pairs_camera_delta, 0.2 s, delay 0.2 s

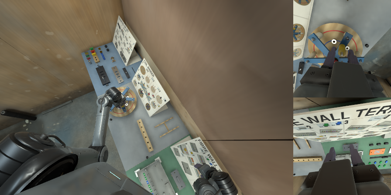R 313 429 626, 0 37 93, 52 79 -32, 46. L -200 56 857, 0 38 93, -71 65 -26, 40. Base. Head 29 68. Camera 969, 0 -38 -93

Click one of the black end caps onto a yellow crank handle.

R: position x=+0 y=+0 z=+0 | L: position x=-1 y=-15 z=-39 rotation rx=+0.0 ry=-0.1 rz=+0.3 | head pan=-0.1 tilt=+0.0
